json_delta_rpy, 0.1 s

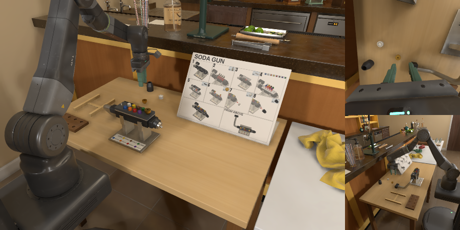R 640 84 909, 0 0 -100, -96 -26 0, 34. Base. Camera -220 -609 1416, 72 44 -54, 51 -86 -2

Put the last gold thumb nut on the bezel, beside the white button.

{"arm": {"position": {"x": 3.2, "y": 2.8, "z": -8.9}, "rotation": {"roll": -0.1, "pitch": 0.1, "yaw": 4.0}}}
